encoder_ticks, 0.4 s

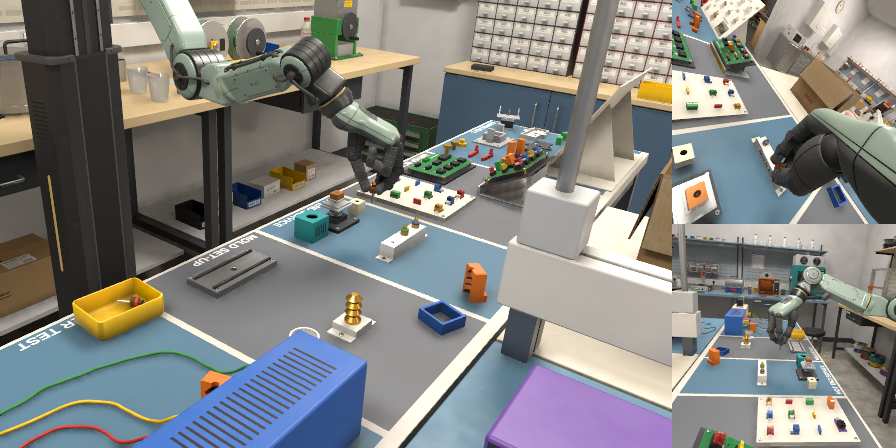R joints 26 38 72 28 -79 -42, 758 -209 1006, 7 1 -100, 95 32 7, 4, tips 19 41 149, 32 63 150, 8 66 150, -14 52 67. Torso joints 728. Camera 1037 -1266 1412, -29 86 -41, 94 34 6
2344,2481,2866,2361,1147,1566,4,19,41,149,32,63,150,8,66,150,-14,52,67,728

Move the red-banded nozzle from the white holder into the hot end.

2369,2516,2800,2497,978,1276,0,21,55,145,30,56,147,7,60,147,-14,52,67,728
